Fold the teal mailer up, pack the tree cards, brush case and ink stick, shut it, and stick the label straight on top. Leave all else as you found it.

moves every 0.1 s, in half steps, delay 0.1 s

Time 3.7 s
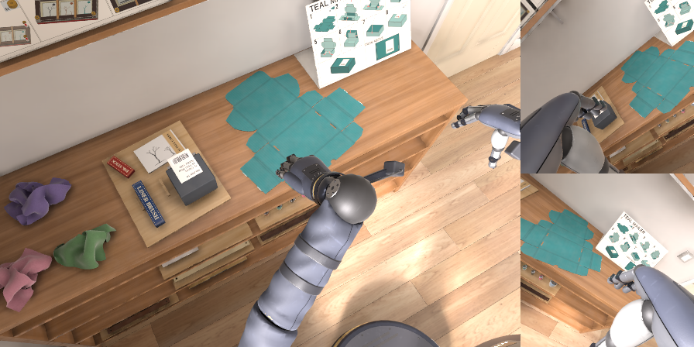C564 R618689365500600500455500589096t515488623i521606624m504606625r487607622l472604602e702674343 L523681333500600500545500411096t515512623i521394624m504394625r487393622l472396602e496669250

R500464500e500462500 L499464498e499462498
R500470500e503464500 L502470499e497466500
R500478500e503472500 L500478500e497472500
R500486500e502484499 L500486500e498482497
Le500496500
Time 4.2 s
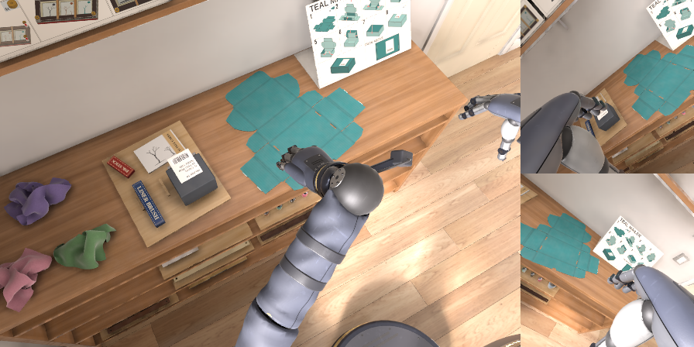C564 R618681365500600500455500589096t515488623i521606624m504606625r487607622l472604602e703666343 L523673333500600500545500411096t515512623i521394624m504394625r487393622l472396602e495661250

hold
hold
hold
Li499500500m500507500r500502500
Li497500500m500533494r500520501l501508504
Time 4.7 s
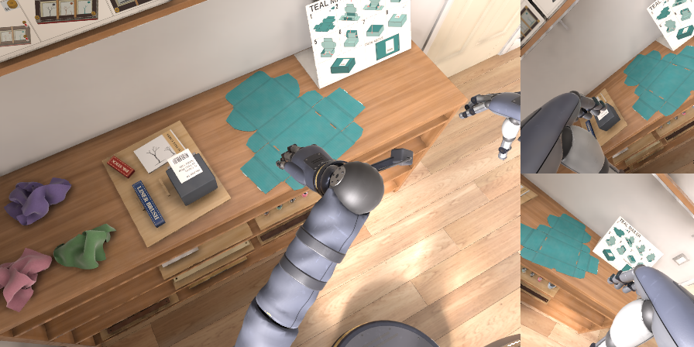C564 R618681365500600500455500589096t515488623i521606624m504606625r487607622l472604602e703666343 L523673333500600500545500411096t515512623i521394624m504395625r488394622l472396602e495661250

Li495500500m501556473r501552487l503537506
Li495500500m502551457r502563457l507561486
Lm502528460r502543447l506555457
Lm501508478r502515460l505527453
Lm500503491r501501486
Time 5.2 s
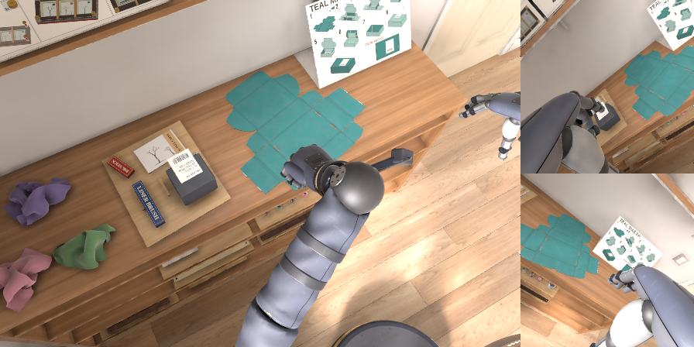C564 R618681365500600500455500589096t515488623i521606624m504606625r487607622l472604602e703666343 L523673333500600500545500411072t515512623i515395624m506456580r490460571l479463569e495661250

Lm500501495r500500498l500499493
Lm500500496r500500498l500500498
Ri499500500m500493500r500499500 Ll500500498
Ri497500500m500467494r500480501l501492504 Ll500500498
Ri495500500m501444473r501448487l503463506 Lr500500499
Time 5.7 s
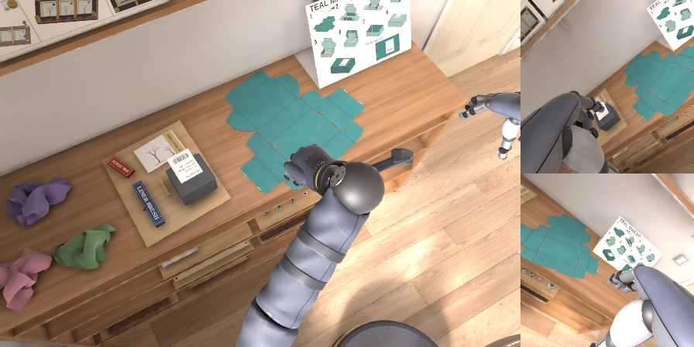C564 R618681365500600500455500589096t515488623i520606624m504595625r487602622l472603603e703666343 L523673333500600500545500411072t515512623i515395624m506456575r490460567l479461560e495661250

Ri495500500m502449457r502437457l507439486
Rm501472460r502457447l506446460
Rm501491478r502485460l505472455
Rr501499486l501496473
Rm500499494r500500498l500500491
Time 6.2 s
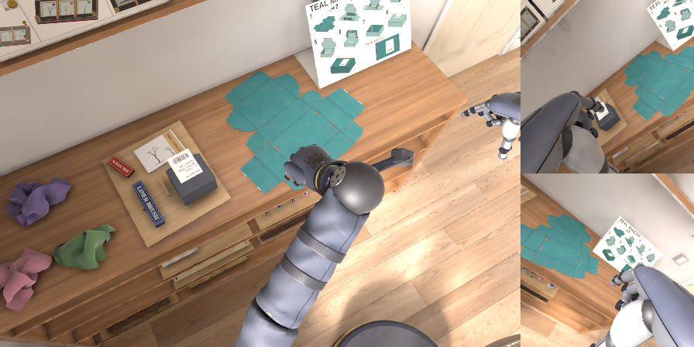C564 R618681365500600500455500589072t515488623i515605624m506543579r490540569l479538565e703666343 L523673333500600500545500411072t515512623i515395624m506456574r490460567l479461560e495661250

Rr500500498
R502514493501494502500t500506502i500488502r500500497l500500496 L503516490500506500500t500494502i500512502
R507552480502480503500t500512501i500483498 L512560469504520499500t500488501i500517498
R512586469504466505500t500511501i500484496 L517596450507534500500i500516496
R514598462505462506500t500511499i500488487 L519608438508538501500t500490499i500512487e461566409
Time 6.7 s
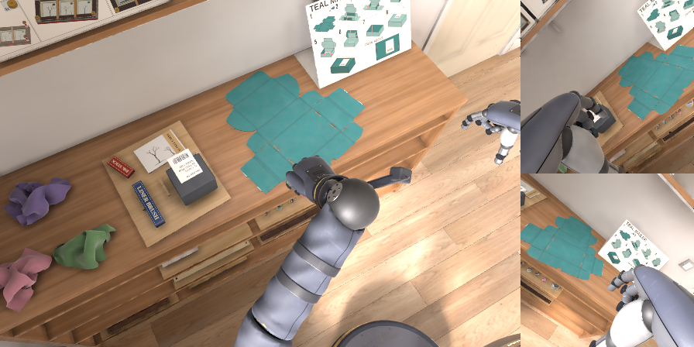C564 R619691362498600502443497582053t515498625i515588623m506543574r490540566l479539560e710673341 L525685328500600503533502405053t515502625i515412623m506456574r490460567l479461560e490669242

R513598460505462506500t500509495i501490485 L519608438508538501500t500492495i501510485
R514598462505460506500t500511489i500496493 L520610440509540498500t500489489i500504492
R514598465503460508500t501512486i500498498 L520612443508540497500t501487486i500502498
R514598465503462508500t501512496i501494498m501500499r500501498l500500499 L520612443507538500500t501488496i501506498m500500498r500499498l500499499
R514598465503462508500t499499499i500498496m501500500r500501500l501500500 L520610443507538500500t499500499i500502497m501500500r500499499l500499500
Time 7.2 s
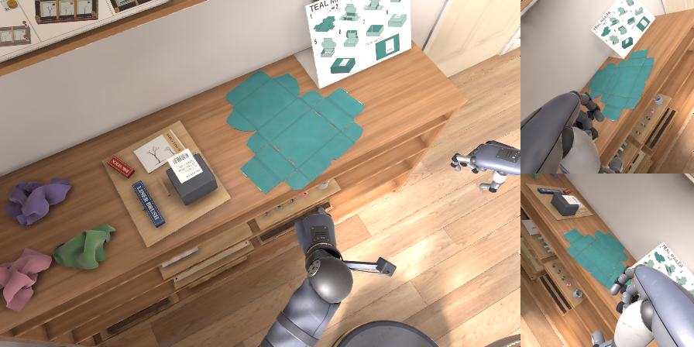C564 R622718351491600504418490556030t516515612i516578611m506543574r490540566l479539559e726685330 L531714312502599510497510401031t516485612i516422610m506456574r490460566l479461559e485685216

R514598465505462506500t500500496i500501499 L518610441507540500500t499500497i499499500
R515598464505462506500t500498494i500503499m500500501r500500501l500500501 L518610441507538500500t500501493i500497499m500500501
R512598463505462506500t500501495 L520610443507538500500i500499499
R511584472503468508500t500501497i500500499 L517592452507532500500
R506546485501482504500 L508550474504518499500t500500499
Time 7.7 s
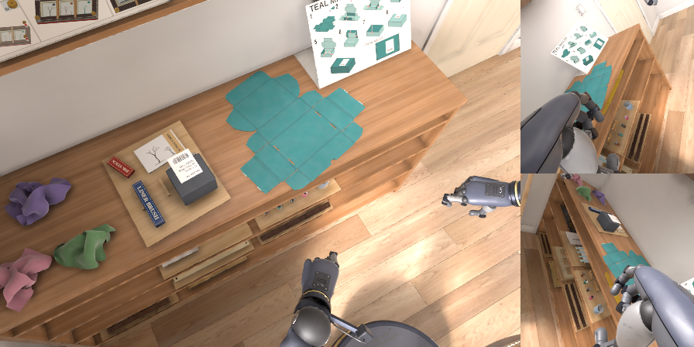C564 R625743342484599504404483524031t516515608i516578608m506543574r490540566l478539560e734690321 L536743297506599516464517408031t516485608i516422608m506456574r490459566l478460560e489690196

Rt500500499
R500500500500500500500
L498500501
hold
B501500500
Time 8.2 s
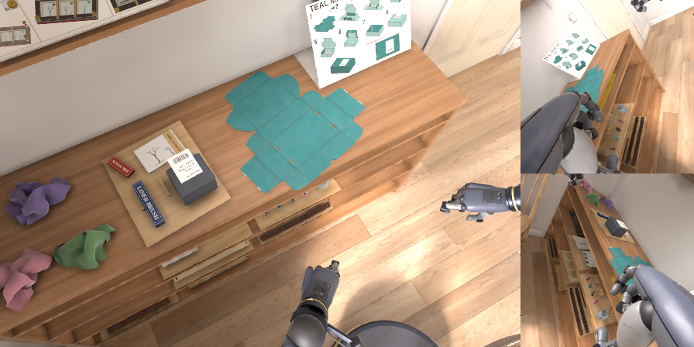C564 R625745341483598504404482522030t516515607i516578608m506543574r490540566l478539560e735690320 L536745296507598516461517409031t516485607i516422608m506456574r490459566l478460560e489690195

B507500500
B516500500
B526500500
B535500500
B543500500
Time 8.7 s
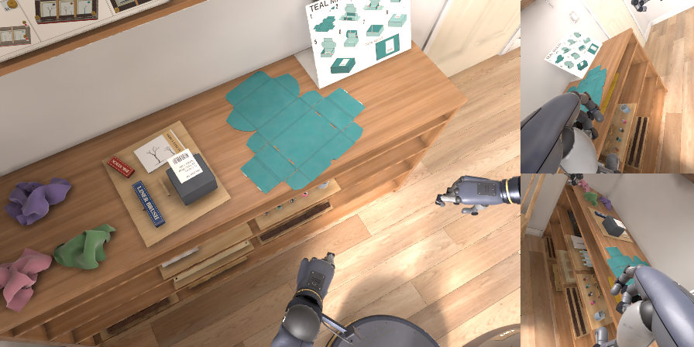C564 R621744350483598504404482522030t516515607i516578608m506543574r490540566l478539560e730690329 L532744305507598516461517409031t516485607i516422608m506456574r490459566l478460560e485690205

R498502504 B551500500
B557500500
B562500500
B566500500
B569500500
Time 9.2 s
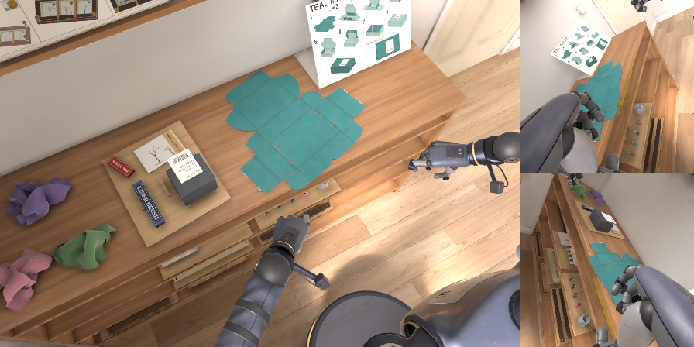C564 R607744378483598504404482522030t516515607i516578608m506543574r490540566l478539560e716690357 L517745333507598516461517409031t516485607i516422608m506456574r490459566l478460560e470690233

B570500500
B569500500
B568500500
B565500501
B561500501
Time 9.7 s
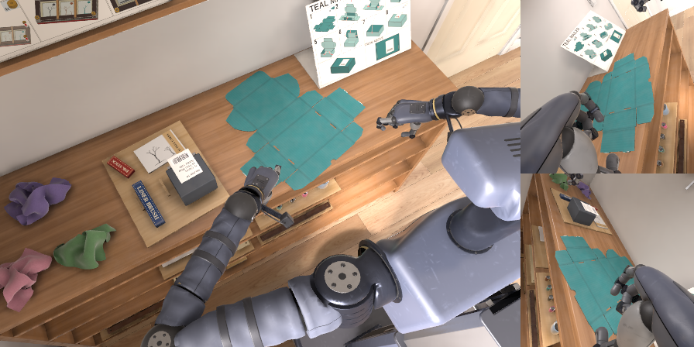C564 R590745412483598504404483522030t516515607i516578608m506543574r490540566l478539560e699690390 L501745366507599516461517409031t516485607i516422608m506456574r490459566l478460560e454690265

B555500500
B549500500
B541500500
B532500500
B523500500
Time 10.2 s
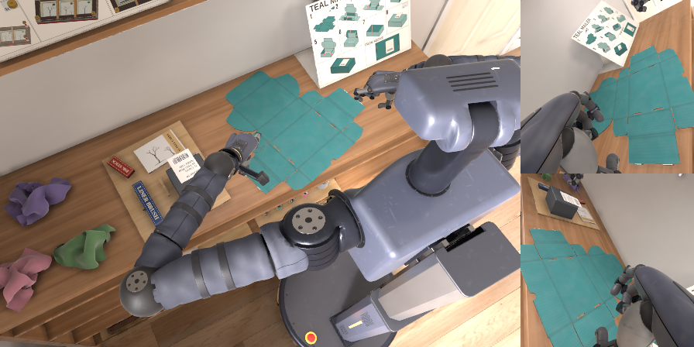C564 R578745434483599504404483522030t516515607i516578608m506543574r490540566l478539560e688690412 L489745389507599516461517409031t516485607i516422608m506456574r490459566l478460560e443690287

B514500500
B506500502
B501500512
B499500529
R499498498 B499500547
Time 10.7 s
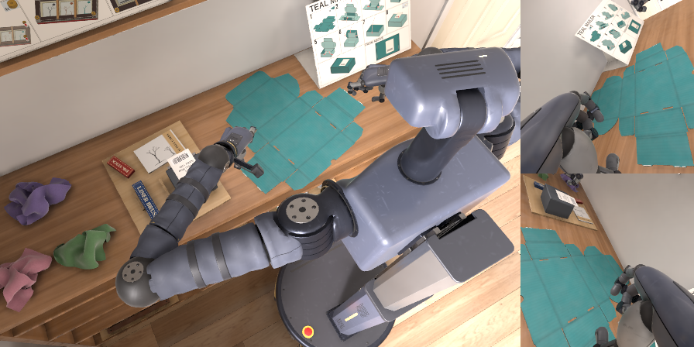C564 R573745437483598503403482518030t516515607i516578608m506543574r490540566l478539560e683690420 L486744388506599516465517408031t516485607i516422608m506456574r490459566l478460560e442690285

R494500499 L496500498 B500500559
B500500565
B500500564
B500500558
B500500547
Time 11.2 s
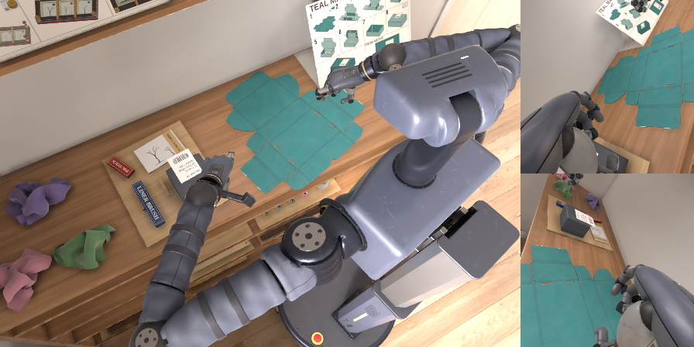C564 R547745432483598499402483496030t516515607i516578608m506543574r490540566l478539560e658690441 L473745365502598517487517402031t516485607i516422608m506456574r490459566l478460560e455690256

B500500531
R501500502 B500500513
R502500503 L501500504
L502500503
hold
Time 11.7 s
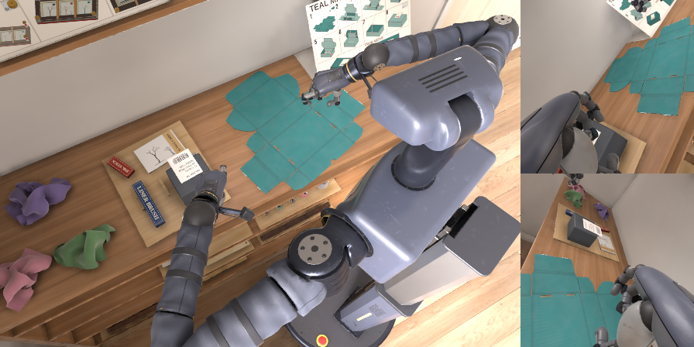C564 R541745431483598498402483490030t516515607i516578608m506543574r490540566l478539560e652690445 L471745359501598517492517402031t516485607i516422608m506456574r490459566l478460560e459690249

hold
hold
R508524537504490502500 L512522546500514500500
R518550574508480504500 L526544591502528499500
R520562593509476506500 L533556613502534499500
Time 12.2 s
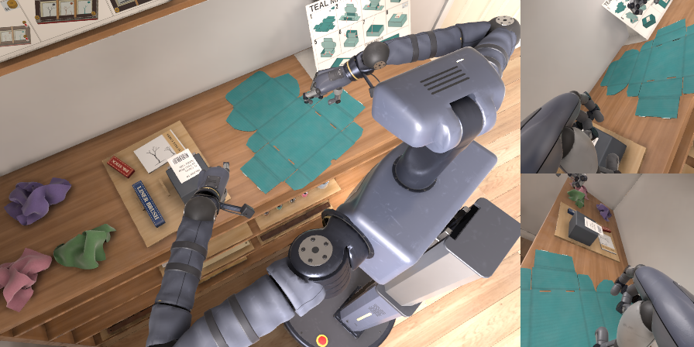C564 R544749438481598500403482483030t516515607i516578608m506543574r490540566l478539560e653690444 L474749368503598518482518403031t516485607i516422608m506456574r490459566l478460560e453695260

R518562594509476506500 L531556614502534499500
R519558588510476507500 L533554610503534500500
R520556583512476506500 L532552606503534500500e485542629
R516554575511478504500 L531552602503532500500e497538625
R514556569508480504500 L529552601503530500500
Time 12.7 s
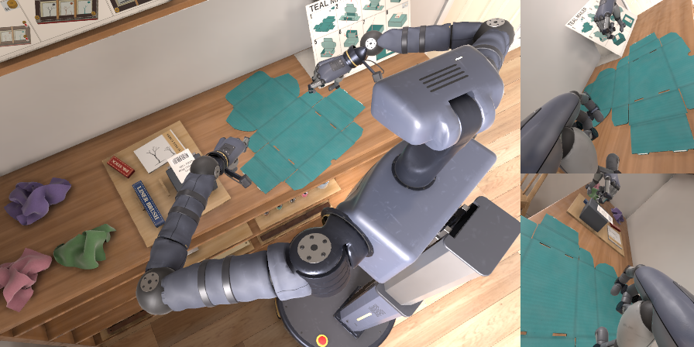C564 R548765461476597504410480461030t516515607i516578608m506543574r490540566l478539560e649694447 L483764398510598517453519414031t516485607i516422608m506456574r490459566l478460560e446708295

R510556560508482504500 L526554591502526499500
R506552551507486502500 L521552582503522500500
R504550539507490502500 L516552565503518500500
R502548529504492502500 L514552552503516500500
R497546520503494500500 L510552540503510500500
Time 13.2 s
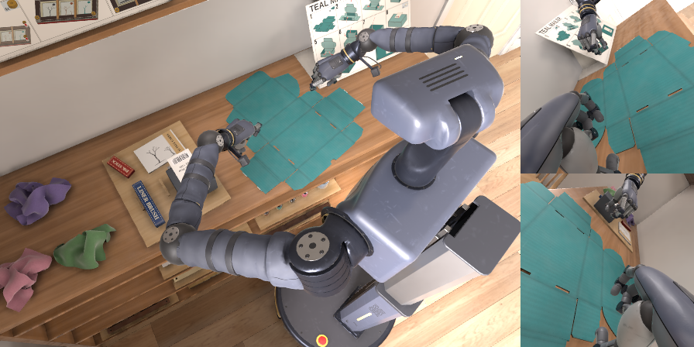C564 R550780474473596505416479450030t516515607i516578608m506543574r490540566l478539560e641703450 L489778418514598515436520426031t516485607i516422608m506456574r490459566l478460560e454720318

R492546513503496500500 L506552531502506499500
R492546506e475520506 L501552522
R491542502 L500548513
R493524500 L499528506501500502500e510508510
L500510500
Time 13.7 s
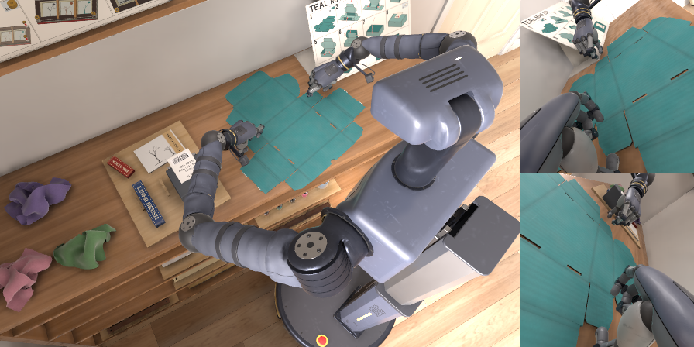C564 R548791476473596506417480448030t516515607i516578608m506543574r490540566l478539560e635709451 L490791424515598515434521428031t516485607i516422608m506456574r490459566l478460560e460727325

hold
hold
hold
R500502500 L498502501
R500506500 L498506501
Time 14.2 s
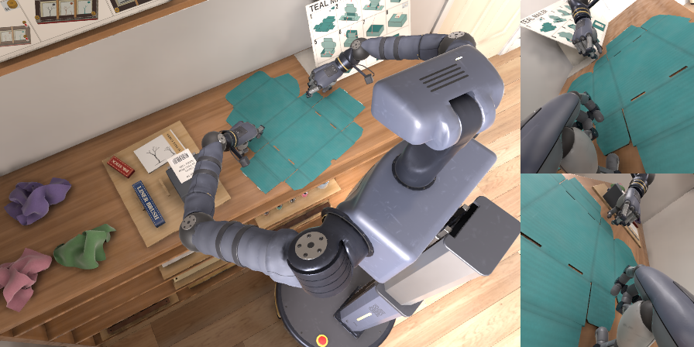C564 R548791476473596506417480448030t516515607i516578608m506543574r490540566l478539560e635709451 L490791424514598516434521428031t516485607i516422608m506456574r490459566l478460560e460727325

R500508500 L501506502
R500508500 L500506500
R500506500 L500506500
R500506500 L500508500
R502506499 L500508500
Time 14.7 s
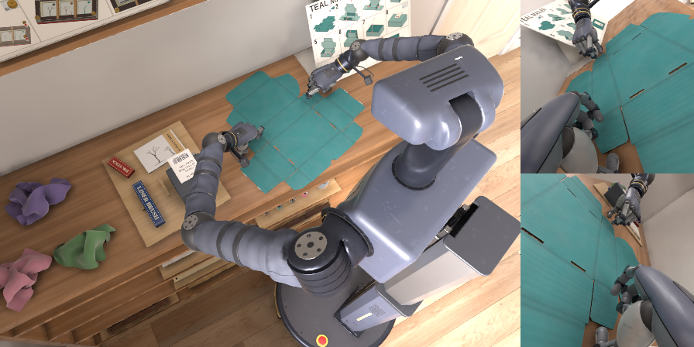C564 R548793477473596506417480448030t516515607i516578608m506543574r490540566l478539560e634710451 L490793424514598516434521428031t516485607i516422608m506456574r490459566l478460560e461728326

R502508499 L500508500
R500508500 L500506500
R500508500 L500508500
R500500500 L500500500
hold
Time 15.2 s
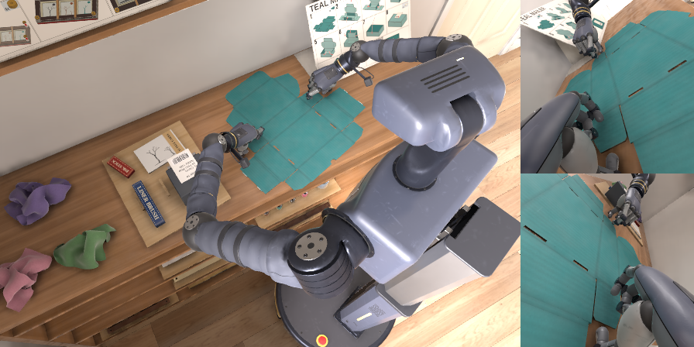C564 R548793476473596506417480448030t516516607i516578608m506543574r490540566l478539560e634710450 L490793424514598515434521428031t516484607i516422608m506456574r490459566l478460560e462729326

hold
hold
hold
hold
R493500498 L505500506
R489500496498502501500 L511500512500502500500
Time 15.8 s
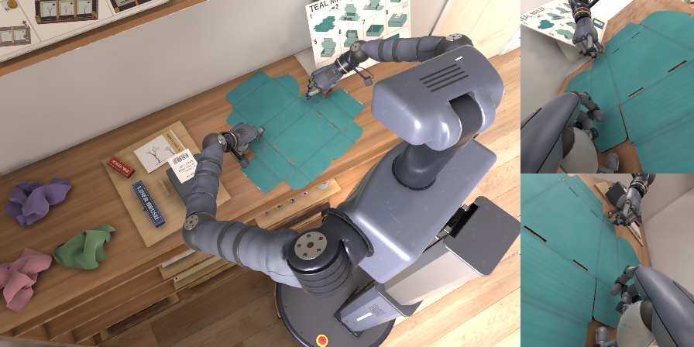C564 R548793476473596506417480448030t516515607i516578608m506543574r490540566l478539560e634711451 L490793424514598515434521428031t516485607i516422608m506456574r490459566l478460560e462729326

R490500493 L512500513
R491500492 L510500510
R491500492 L509500508
R491498492 L509498508
R491490492 L510490507
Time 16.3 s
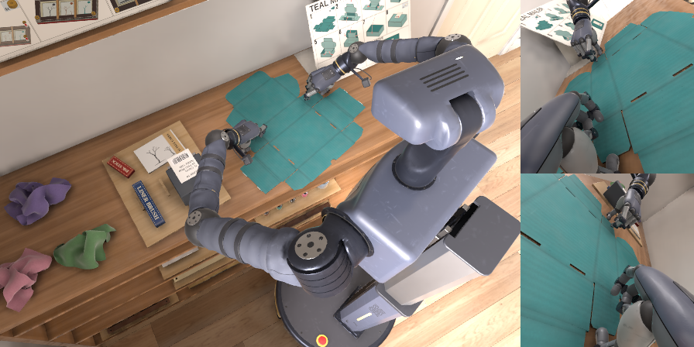C564 R546793475473596506417479449032t516514608i516578608m506543574r490540566l478539560e633711451 L492793427514598515434520428032t516486607i516422608m506456574r490459566l478460560e463729329

R492482493t500502499 L509482506
R491474492t500503499 L510472507t500497499
R489468488t500504498 L512466509t500496498
R484464485t501505498 L517462512t500495498
R478462481 L522462516
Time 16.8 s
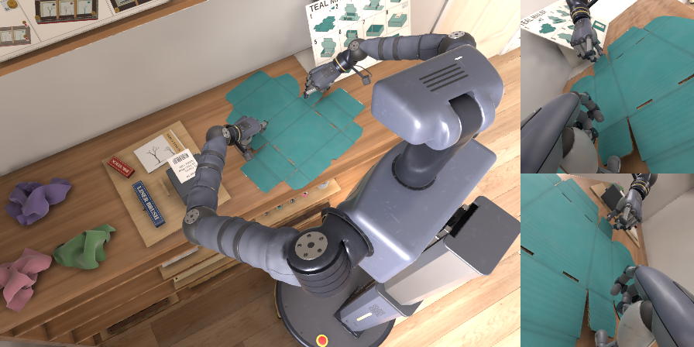C564 R545787474473596506417480449033t515513608i516578608m506543574r490540566l478539560e635707451 L493787428514598515434520428033t516487608i516422608m506456574r490459566l478460560e461725329

R474466475t501505498 L528464521t499495498
R470474473 L532472526e502482526
R467482470t502503499 L534482529t500497499e507484530
R463490468 L534490532
R463496468t502499500 L535496534t501500500
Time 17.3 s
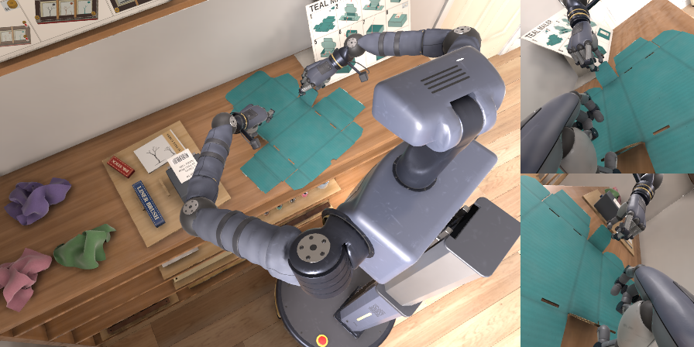C564 R538778468473596506417479449027t515519606i516578608m506543574r490540566l478539560e635704452 L500778434514598515434521428028t515481606i516422608m506456574r490459566l478460560e462721336

R467500470e485498506 L533500530t501502500
R480504480t501497501 L522504519t501502501
Rt501497501 Lt501503501
Rt501496501 Lt501503501
Rt500496501 Lt501504501
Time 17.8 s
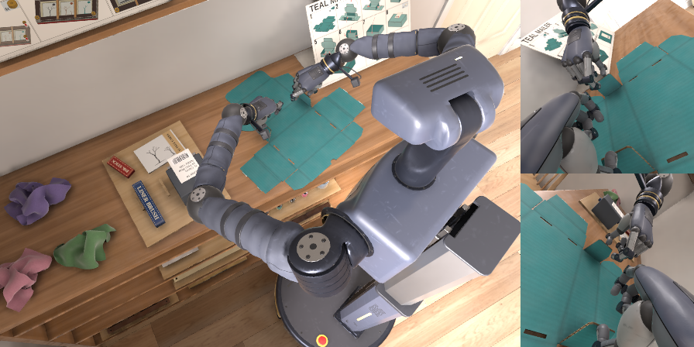C564 R533778463472596506417479449028t516518606i516578608m506543574r490540566l478539560e633704453 L505778439514598515433521428028t515482606i516422608m506456574r490459566l478460560e465721340

R500506500t501501500i501497500 Lt501499500i500503500
R499518498494498509500t501504500i501489500 L501518502507500492500t501496500i501511500
R498532494489496518500t501504500 L505532504515500484500
R493538490487496522500t500502501i500495500 L509540508518500481500t501498500i500505500
R482528486490496523500t500499500i500500499 L515530516520498483500t500501500i500500499
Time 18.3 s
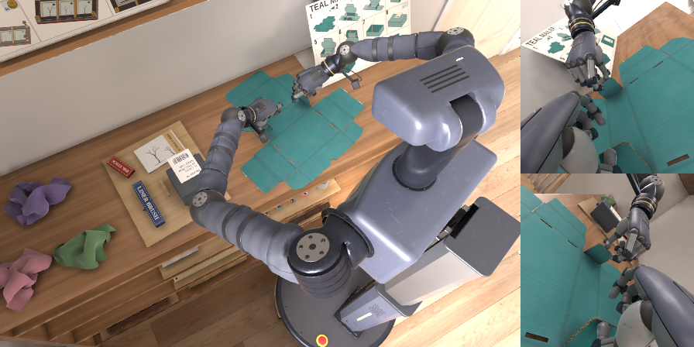C564 R532781462465594500420470449020t517521606i517569608m506543574r490540566l478539560e632710451 L506781440521595522435530430020t516479606i517431608m506456574r490459566l478460560e468729338

R482524483490496520500t500501499i501499498m500500498r500500498l501500498 L518524517516498485500t500499500i500501499m500500498r500500499l501500499
R484524482490496517500t500502499i501496499m500500497r500500497e490554480 L518526514515500486500t500499500i500503499m500500497r500500498l501500498
R488526487491496514500t500504499l501500498e490554477 L514528512514500489500t501496499i501504499m500500497r500500497
R493528490494498512500t500505499i500496499m500500497r500500498l500501498e490542483 L512526509511500492500t501495499i501505499m500500497r500500497l500500498
R495518496496498508500t501505499i501495499r500501498e492526489 L505516504506500495500t501494499i501505499l500500498
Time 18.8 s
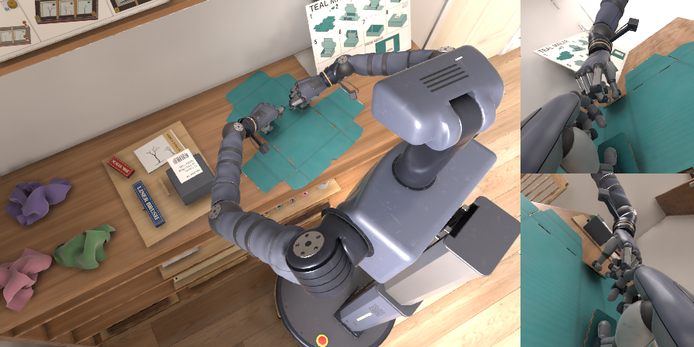C564 R527788458450586491428453449016t516524605i518566607m506543572r490540564l479539558e630723447 L511788444532588535441548435017t516476606i518434606m506456571r490459564l479460558e478739337

Rt501506499i500496499m500500497r500501498l500501498 Lt501494499i501504499m500500498r500499498l500500498
R499504498500500500500t501501501i499504502m500500504r500500502l500500502 Lt501499500i499496502m500500504r500500502l500500502
Rt501499502r500500502l500499503 Lt501501501r500500504l500500502
L501504502t501502502r500501503
Rt501498502r500500502 Lr500500502l500500502
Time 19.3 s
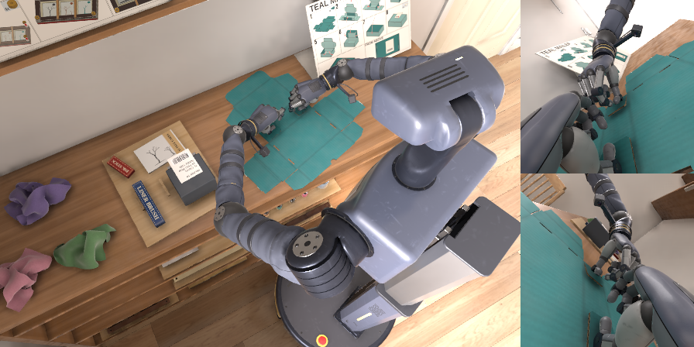C564 R527789457448585490429451449012t517528606i517567608m507543573r490541564l479539559e629724446 L511789445533587537441550436013t517473605i517433608m506456573r490460565l479460558e479740338

R503500500t501495501i500503500 L500500497t500505502i500496500
R516472501502500493500t500487502i499511500e524480502 L498472484494500505500t498512502i498489499
R532440503506502485500t499486502 L493440468487500510500t498513502i499490500
R548430501508502481500t498489500 L496430451487500512500t498510500i499493500e420436467
R558444494506500481500t499497499 L503444438487500512500t500503499
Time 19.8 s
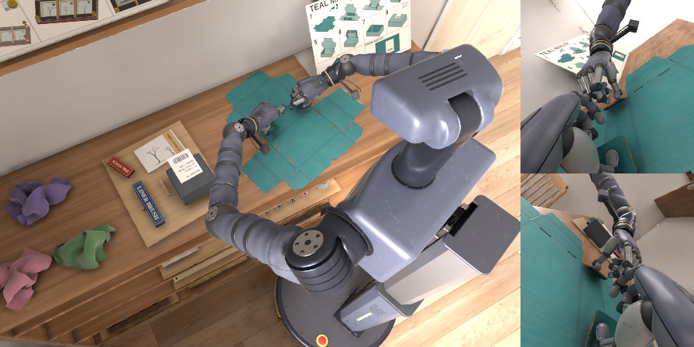C564 R532781458454589493426458448030t516515608i516577608m506543574r490541566l479539559e637715447 L510781440529590532439543433030t516485608i516423608m506456574r490460566l478460560e467732333

R568466487500496483500t500501499 L509468426487500510500t501499499
R577488482497492482500 L514488419489500508500
R583502480494490482500t500502500 L518502414490500507500
R583510477494490482500 L521508412492502506500t500499500e469474448
R579516476494492485500 L521516414492502506500
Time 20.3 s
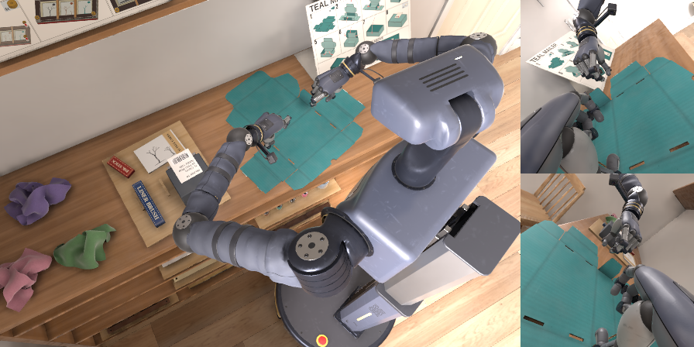C564 R552776454470595490422470445031t516515607i516579608m506543574r490541566l479539559e649703445 L513776419520595523436530430031t516485607i516422608m506456574r490460566l478460560e455721320

R574520475495492486500 L520520420492500506500
R565526476497494490500 L520526430492500503500
R558530477498496491500 L520530440494500502500
R550536477500498493500 L520536447495500504500
R544540479501498494500 L520540453
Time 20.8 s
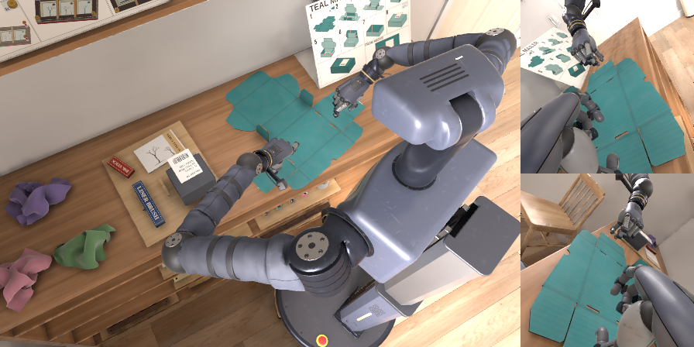C564 R571783447481597486423476441030t515516608i516579608m506543574r490541566l479539559e655697442 L518783399516597517435524428031t516484607i516422608m506456574r490460566l478460560e453723309

R542542479 L519542456497502502500
R537540480500500497500 L517540460
R525526486 L514526475498500501500
R508510494502500499500
hold
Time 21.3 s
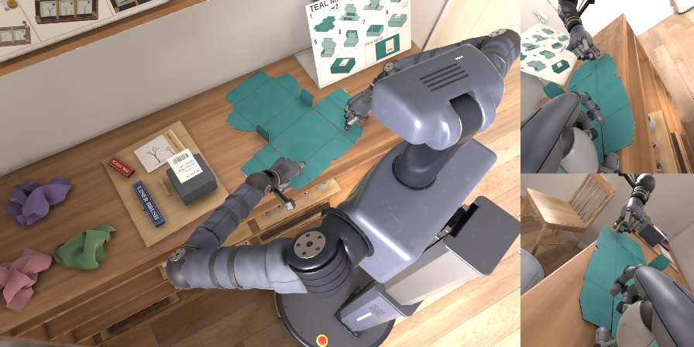C564 R580792442483598487422479441030t516516608i516579608m506543574r490541566l479539559e656697441 L523792389514598515434521428031t516484607i516422608m506456574r490460566l478460560e455727303

L498500501
hold
R500498500
hold
R500498500
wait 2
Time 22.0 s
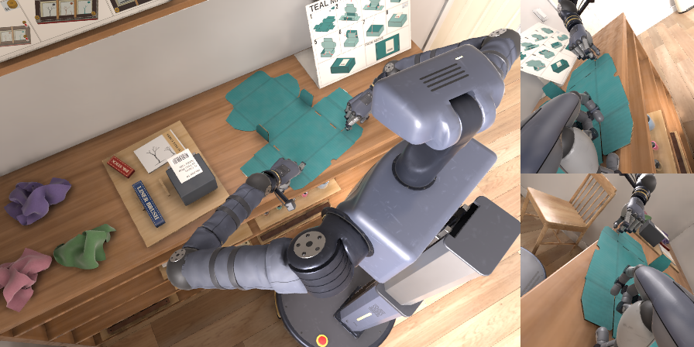C564 R579792442483598487422479441030t516516608i516579608m506543574r490541566l479539559e657697441 L523792390514598515434521428031t516484607i516422608m506456574r490460566l478460560e455727304

R499504498 L506504505
R496510498 L512510509
R494510495 L513508510
R492504493 L510504510
R491500492 L510502510
R491498492 L509500508
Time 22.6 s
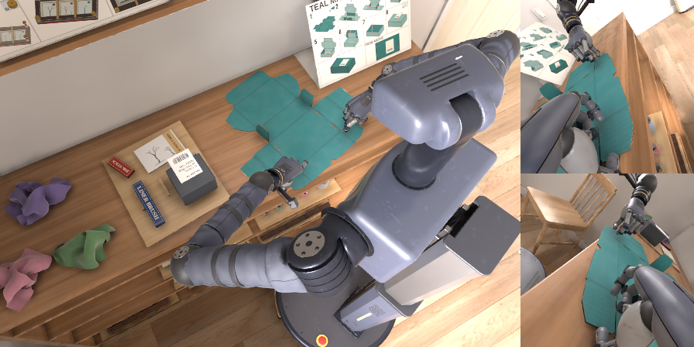C564 R578793441484598487422479441031t516515608i516579608m506543574r490541566l479539559e656698441 L525793392514598515434521428031t516485608i516422608m506456574r490460566l478460560e457730306

R493490490 L510490507
R493482490t501502499 L509482506
R491474492t501503498 L509472508t499497498
R489468488 L510466510
R485464484t500505497 L516462511t499495497
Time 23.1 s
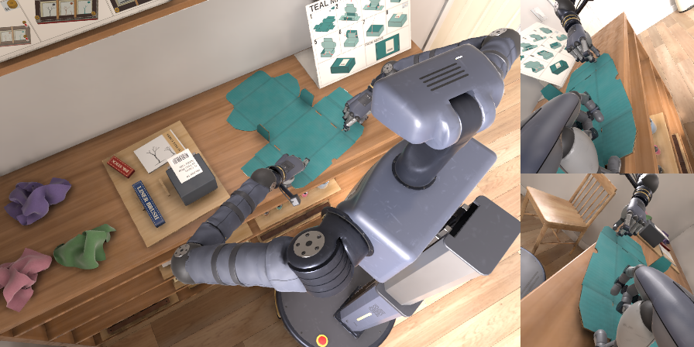C564 R577789441484598488422480441033t516513609i516579608m506543574r490541566l479539559e657695440 L526789393514598514434520428034t516488609i516422608m506456574r490460566l478460560e456729307

R480462480 L520460517t499495497
R474466475t500505497 L527464522t499495497
R468472471 L530470527t499495498
R467482470 L533480530
R467490470 L532488533t500499499
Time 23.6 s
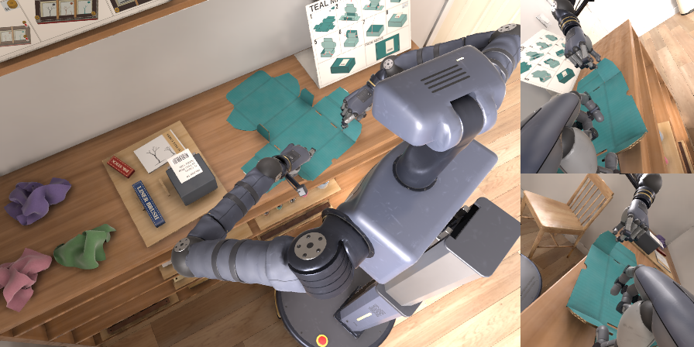C564 R572779435484598488422480441027t516519606i516579608m506543574r490541566l479539559e658692440 L531779397514598515434520428028t515481606i516422608m506456574r490460566l478460560e458729314

R463494468 L532496533t501501500
R464498469t500497500 L533500530t500502500
R478500481 L520502517t500503501
Rt499496501 L508502507t501504501
Rt499496501 Lt501504501e497496502
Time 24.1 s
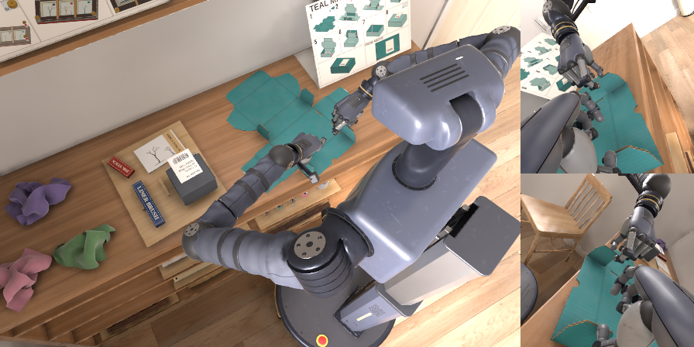C564 R565778429484598488422480441028t516518606i516579608m506543574r490541566l479539559e656695441 L539778404514598515434520428028t515482606i516422608m506456574r490460566l478460560e462731321

Lt501504501
Rt499496500
R498506501497500502500t500502500i500496500 L500508500502500499500t501497500i500504500
R497520500491500512500t501510500i501489500 L501522502508500491500t502490500i501511500
R495534496486500518500t500504499i500496499m500500499r500500499 L504536505517500482500t501496499i501504499r500500499l500500499
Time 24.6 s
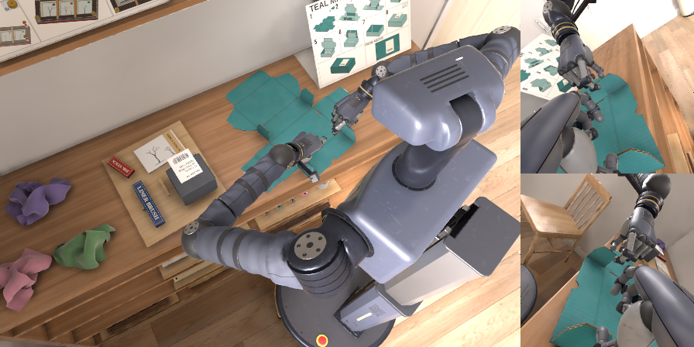C564 R565777429482597486422477441026t516518607i516577608m506543574r490541566l479539559e656696441 L539778404515597517434522428027t515481607i516424608m506456574r490460566l478460560e461731321

R488536491484500519500t501508498i502491497m500500497r500500497l500501498 L509538508520500483500t501493498i501509497m500500497r500500497l500500498
R481526484484500519500t501503499i501498498l501500497e482532506 L516526515518500484500t501496499i501504498l501500497
R482524483486500518500t500501500i500499500m500500497r500500497l501500497e484530505 L519524516516500485500t500499500i500501500m500500497r500500497
R484524485488500517500t500501500i499500501l500500498e487536500 L518526514515500486500t501499501i500500501m500500498
R488526487491500514500t500502500i500498500e489540496 L514528509513500488500t500498500i500502500l500500499
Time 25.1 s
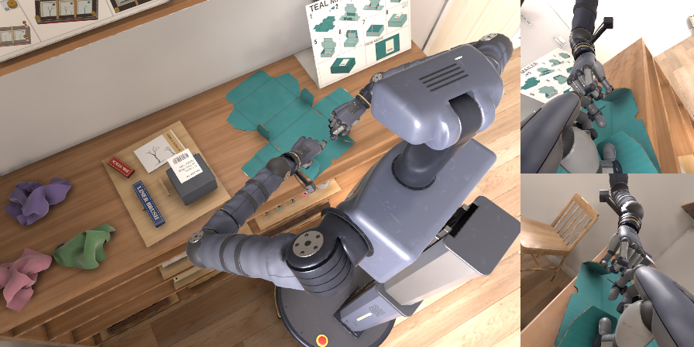C564 R561785425466590474428457445015t517526605i517569606m507543571r491541562l479539556e653705442 L543785408529590531439543434015t517474605i517432606m506456571r490460563l479460557e464737318

R491526492493500510500t501504499i501496499m500500499e492536493 L509524508510500490500t501496499i501504499m500500499
R495516496t501505499i501495499m500500499r499501499 L504516505t501495499i501505499m500500499r499499499l500500499
R499506498498500501500t501505499i501495499m500500498l501501499 Lt500502501i499499502m500500505r500500502l500500502
Rt500497502i499502502m500500505r500500502l500500502 Li499497502r500500502
Rr500500502l500500502 Lt500505502m500500504
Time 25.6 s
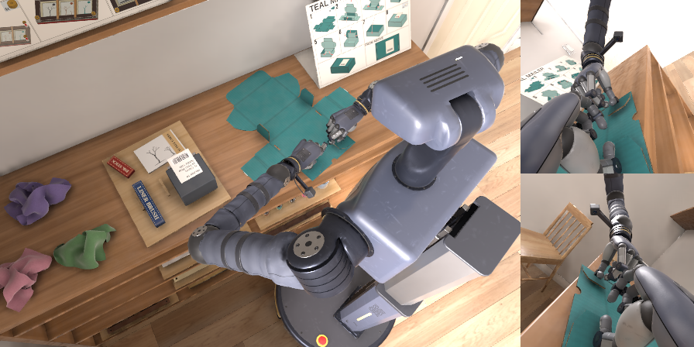C564 R559789423461587470431450447007t517531604i518563605m507543569r490541561l479540555e652710441 L545789410534587536441550436010t517471605i518435607m506456572r490459563l479460557e464736320

R501496502t500490503i499507502 L497498500t499508502i499495500r500500502l500500502
R508468514505500494500t498482503i499512501r500500502l500500502 L486468491495500506500t498515502i499489500r500500502
R516436528510500487500t497483501i499511500r500500502 L471438484488500511500t497516501
R522432539512500486500t498490500 L457432480487498512500t499511500
R523446548509500486500t500500499r500499501l501500501 L447446480487500512500t500501500
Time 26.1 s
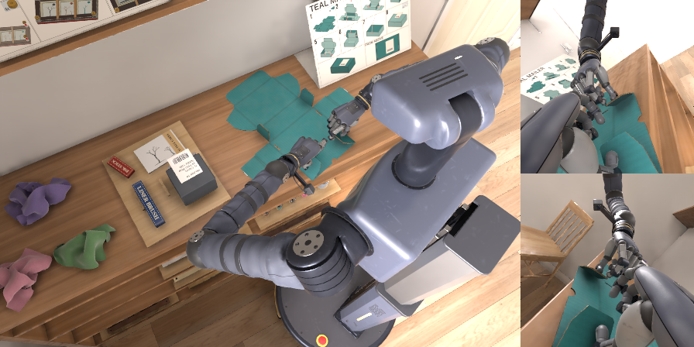C564 R561780428466590474428457445033t515513608i516577608m507543574r490541565l478540559e655700441 L540781408529590531439543434032t515486608i516423608m506456574r490459566l478461559e461733315

R525470564509500488500t501503499r500499501 L434470479487500510500t501497499
R529488578507500490500t501503499 L423488478489500508500
R533502583506500491500 L416500475492500506500
R531506584507500492500 L414506475492500506500
R530512580507500492500 L415512477492500506500
